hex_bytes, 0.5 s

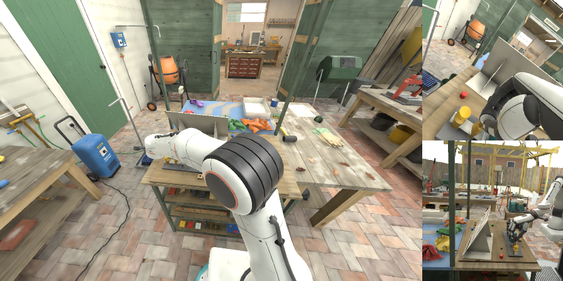R -215 585 597, 0 97 23, 10 -23 97, 14, tips 22 48 176, 34 84 177, 9 83 177, -15 61 79, -31 59 72. Base. Head 6 40. Camera 711, 0 64 77, 100 0 0

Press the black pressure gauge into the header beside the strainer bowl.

81D80480D800800800FF780D8117EF800800800800800800800800800800800800800800800800800
